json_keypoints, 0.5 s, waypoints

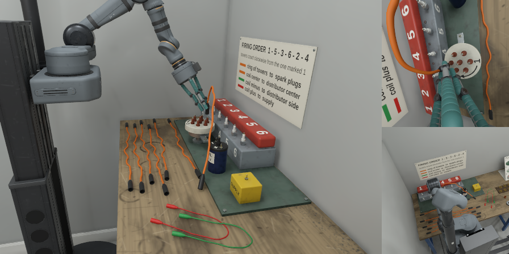R 579 41 175, 46 -33 -82, -83 -48 -28, 20. Base. Camera 174 -991 515, 29 88 -37, 95 -31 3
{"arm": {"points": [523.8, 80.2, 273.9, 596.1, 50.5, 180.7, 562.8, 31.5, 169.5]}, "base": [0.0, 0.0, 0.000]}

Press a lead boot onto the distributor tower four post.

{"arm": {"points": [526.2, 82.8, 258.3, 594.5, 50.7, 163.7, 569.1, 36.2, 155.3]}, "base": [0.0, 0.1, 0.000]}
